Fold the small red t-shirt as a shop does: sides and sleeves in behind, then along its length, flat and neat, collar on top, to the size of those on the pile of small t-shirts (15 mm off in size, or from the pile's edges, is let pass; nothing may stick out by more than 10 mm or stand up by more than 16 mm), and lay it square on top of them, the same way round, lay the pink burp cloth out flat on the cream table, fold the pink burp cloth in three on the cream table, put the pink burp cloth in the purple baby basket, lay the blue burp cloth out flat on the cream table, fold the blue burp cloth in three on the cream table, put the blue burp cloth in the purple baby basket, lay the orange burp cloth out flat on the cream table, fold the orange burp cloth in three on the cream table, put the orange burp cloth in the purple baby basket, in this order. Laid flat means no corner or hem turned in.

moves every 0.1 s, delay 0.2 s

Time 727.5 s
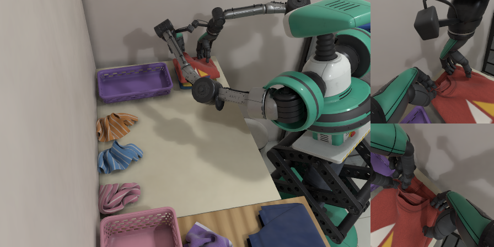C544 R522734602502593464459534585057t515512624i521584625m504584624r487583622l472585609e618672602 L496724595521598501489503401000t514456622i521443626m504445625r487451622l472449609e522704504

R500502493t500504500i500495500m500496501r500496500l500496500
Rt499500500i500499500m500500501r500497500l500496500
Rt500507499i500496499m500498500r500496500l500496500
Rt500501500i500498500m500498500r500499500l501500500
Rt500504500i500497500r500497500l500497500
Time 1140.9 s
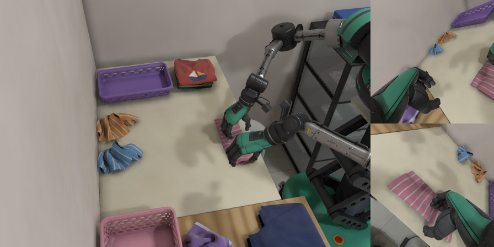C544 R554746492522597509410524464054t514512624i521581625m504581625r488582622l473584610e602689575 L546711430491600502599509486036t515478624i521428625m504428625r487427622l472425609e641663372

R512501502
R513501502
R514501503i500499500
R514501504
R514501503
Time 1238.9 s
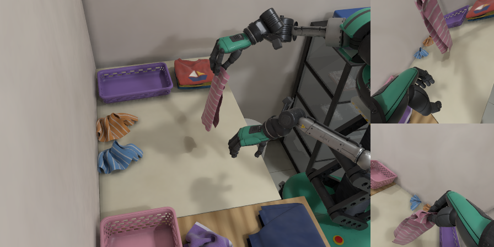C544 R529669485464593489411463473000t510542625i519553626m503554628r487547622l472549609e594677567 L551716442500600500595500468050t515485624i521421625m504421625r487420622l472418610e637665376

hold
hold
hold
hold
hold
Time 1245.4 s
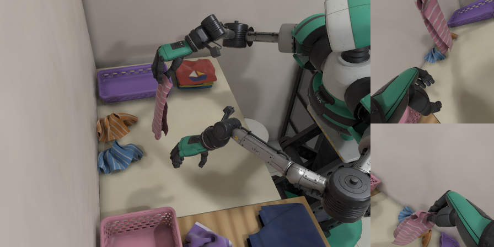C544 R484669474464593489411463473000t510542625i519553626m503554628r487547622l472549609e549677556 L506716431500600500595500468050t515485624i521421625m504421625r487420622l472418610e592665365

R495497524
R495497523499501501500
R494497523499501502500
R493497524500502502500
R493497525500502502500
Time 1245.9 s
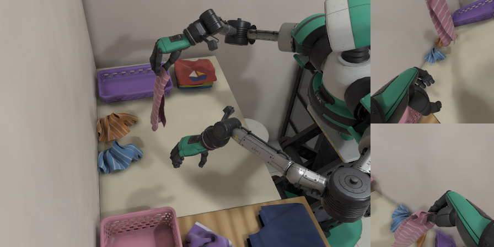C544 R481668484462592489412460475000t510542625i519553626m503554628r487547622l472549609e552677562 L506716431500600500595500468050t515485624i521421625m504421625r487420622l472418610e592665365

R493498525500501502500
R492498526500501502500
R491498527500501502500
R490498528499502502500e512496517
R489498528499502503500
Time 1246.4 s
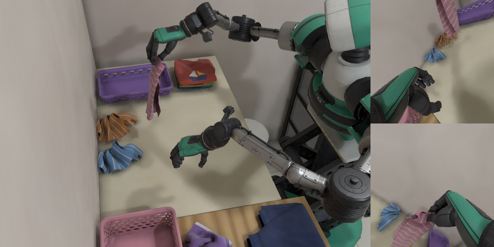C544 R477666497458590489413457477000t510542625i519553626m503554628r487547622l472549609e557678570 L506716431500600500595500468050t515485624i521421625m504421625r487420622l472418610e592665365

R489498529500502503500
R488498529500501503500
R487499530499501503500
R487499531499502503500
R487499532500502503500
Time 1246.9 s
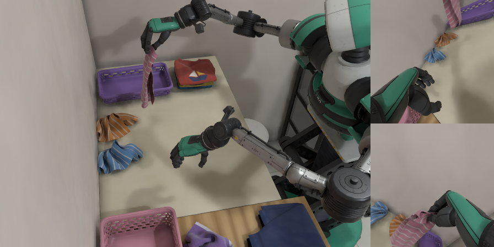C544 R470666512454588490414453480000t510542625i519553626m503554628r487547622l472549609e563677578 L506716431500600500595500468050t515485624i521421625m504421625r487420622l472418610e592665365

R486499532500502503500
R484500533499502504500
R483501534499501504500
R482501536499501505500
R480501537499501505500
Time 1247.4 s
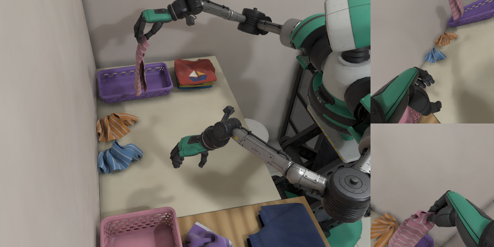C544 R461666529449585490417448483000t510542625i519553626m503554628r487547622l472549609e568677583 L506716431500600500595500468050t515485624i521421625m504421625r487420622l472418610e592665365

R479502536500501505500
R478502535500502505500
R478503532499502504500e497498498
R478503529499501504500
R478503526499501505500
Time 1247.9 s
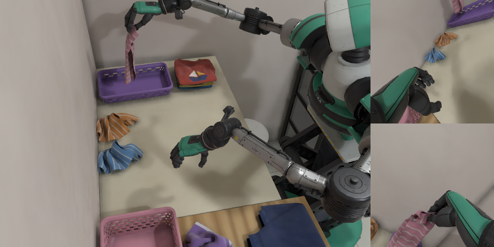C544 R449667548442581490421441486000t510542625i519553626m503554628r487547622l472549609e570677584 L506716431500600500595500468050t515485624i521421625m504421625r487420622l472418610e592665365

R479505522499501505500
R480505517500501504500
R481505514500501504500
R481506509499501505500
R481508506499501505500
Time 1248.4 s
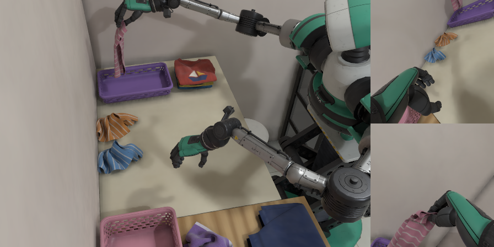C544 R437669560436576490425435488000t510542625i519553626m503554628r487547622l472549609e565677580 L506716431500600500595500468050t515485624i521421625m504421625r487420622l472418610e592665365

R481513503500501505500
R481518502500501506500
R482521500499500506500
R485522500499500505500
R490522500500500504500
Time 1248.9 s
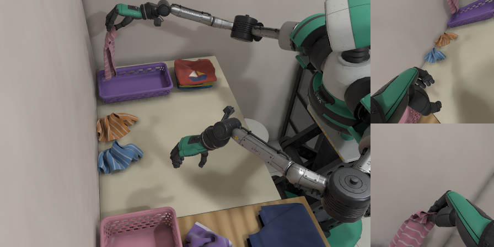C544 R427675562429570489431428489000t510542625i519553626m503554628r487547622l472549609e560679573 L506716431500600500595500468050t515485624i521421625m504421625r487420622l472418610e592665365

R494522499500500503500
R496522499500500503500
R497521499500500503500
R499513500
R500504500
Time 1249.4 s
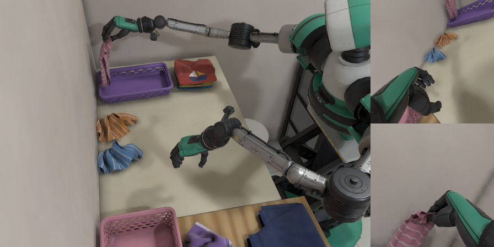C544 R422687561425565489436424490000t510542625i519553626m503554628r487547622l472549609e557684567 L506716431500600500595500468050t515485624i521421625m504421625r487420622l472418610e592665365

hold
hold
hold
hold
hold
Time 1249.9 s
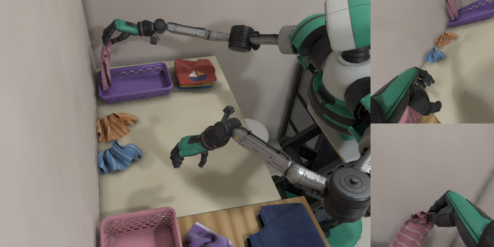C544 R422689561424564489437423490000t510542625i519553626m503554628r487547622l472549609e557686566 L506716431500600500595500468050t515485624i521421625m504421625r487420622l472418610e592665365

hold
hold
hold
hold
hold
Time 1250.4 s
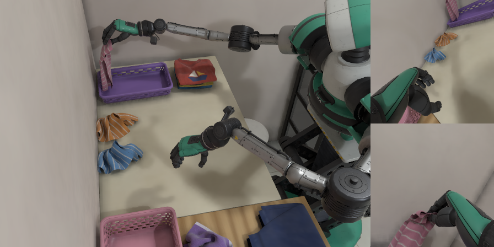C544 R422689561424564489437423490000t510542625i519553626m503554628r487547622l472549609e557686566 L506716431500600500595500468050t515485624i521421625m504421625r487420622l472418610e592665365

hold
R500500500
R499502499
R497504499
R497505499
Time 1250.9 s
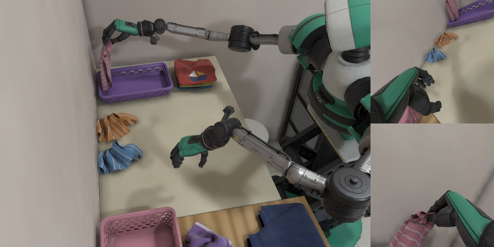C544 R422689561424564489437423490000t510542625i519553626m503554628r487547622l472549609e557686566 L506716431500600500595500468050t515485624i521421625m504421625r487420622l472418610e592665365

R498505498499499500500
R499505499
R499505500
R499506500
R499506500500499500500
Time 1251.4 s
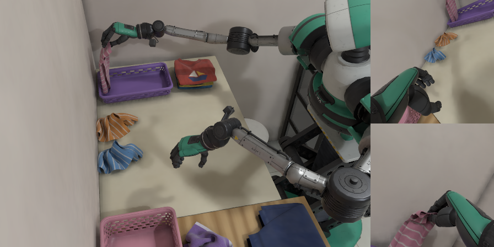C544 R420692561424564488437423490000t510542625i519553626m503554628r487547622l472549609e555687563 L506716431500600500595500468050t515485624i521421625m504421625r487420622l472418610e592665365

R500506500
R501505500501499499500
R503506500
R504506501500500498500
R505507502500500498500
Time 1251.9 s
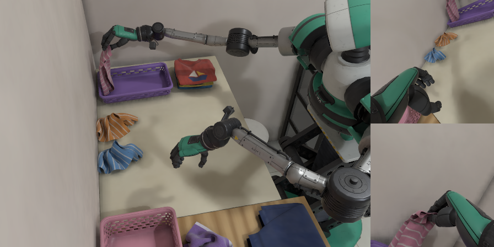C544 R420695561425565487436424488000t510542625i519553626m503554628r487547622l472549609e554687561 L506716431500600500595500468050t515485624i521421625m504421625r487420622l472418610e592665365

R507506502500499498500
R508507502500499498500
R508507502501499498500
R509507502501499498500
R510507502500499498500e510501513
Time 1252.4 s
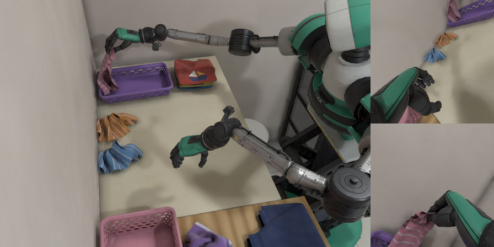C544 R423699562428568487434426488000t510542625i519553626m503554628r487547622l472549609e557690564 L506716431500600500595500468050t515485624i521421625m504421625r487420622l472418610e592665365

R510507502500499498500e510501514
R511507502500499497500e510502513
R512509502501499497500e511503512
R512509503501499498500
R514512503501499496500
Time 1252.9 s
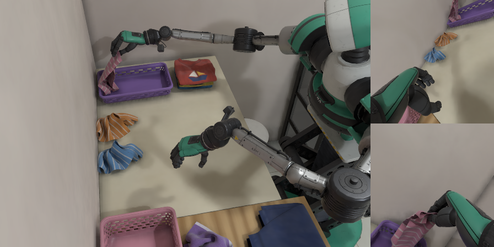C544 R429704563431571486430429486000t510542625i519553626m503554628r487547622l472549609e562691571 L506717431500600500595500468050t515485624i521421625m504421625r487420622l472418610e592665365

R515514503501499494500
R516516504501499494500
R517518504501499494500
R518518504501499494500
R518518504501499494500
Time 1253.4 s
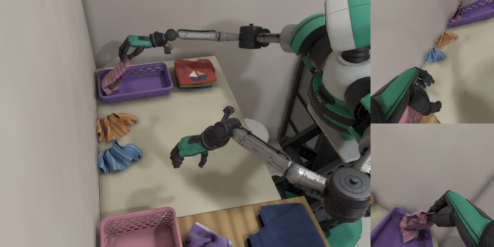C544 R437712565437577486425436483000t510542625i519553626m503554628r487547622l472549609e568691577 L506716431500600500595500468050t515485624i521421625m504421625r487420622l472418610e592665365

R517518504502499492500
R517518504502500490500
R516517504502500490500
R516516504502499490500
R515515504502499491500
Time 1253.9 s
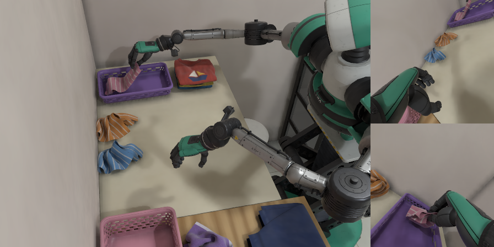C544 R446723567449585488417448481000t510542625i519553626m503554628r487547622l472549609e574690584 L506716431500600500595500468050t515485624i521421625m504421625r487420622l472418610e592665365

R514514503502499491500
R513513502502499491500
R512511502502500492500
R511510502501500493500
R510508503501500493500
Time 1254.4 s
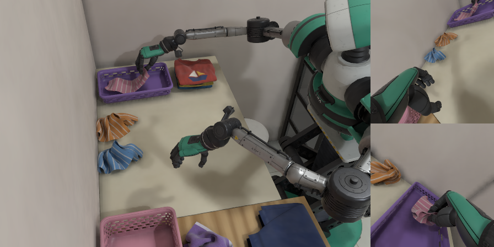C544 R454731569464593491410463478000t510542625i519553626m503554628r487547622l472549609e577688586 L506716431500600500595500468050t515485624i521421625m504421625r487420622l472418610e592665365

R509508502502500493500
R508507501502500494500
R508507501501500494500
R507506502501500494500
R507505502501500494500
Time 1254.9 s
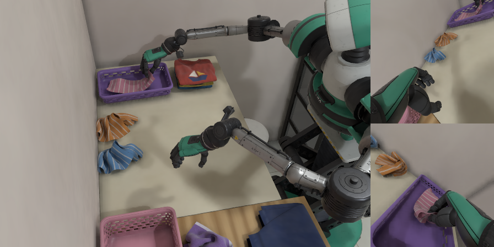C544 R460736570475597494406474477000t510542625i519553626m503554628r487547622l472549609e578687587 L506716431500600500595500468050t515485624i521421625m504421625r487420622l472418610e592665365

R506505501501500494500
hold
hold
hold
hold
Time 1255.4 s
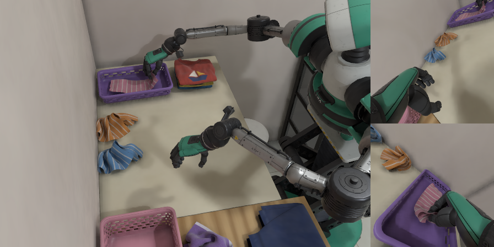C544 R462739571483599496404483477000t510542625i519553626m503554628r487547622l472549609e577687587 L506716431500600500595500468050t515485624i521421625m504421625r487420622l472418610e592665365

R502501499
R503503499
R504504500
R505504500
R505504500
R505504500
R504504499
